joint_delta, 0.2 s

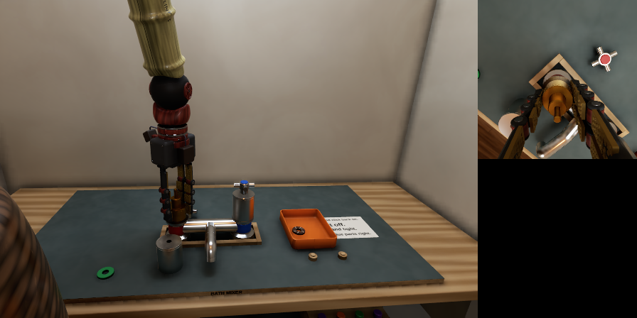R joints 7 36 39 84 1 21 108, 584 -64 95, 0 1 -100, 90 -44 0, 41. Torso joints 418. Base. Camera -3 -287 448, 93 12 -34, 14 -99 3

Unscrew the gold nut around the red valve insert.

R498496502503492497204491 B500500500
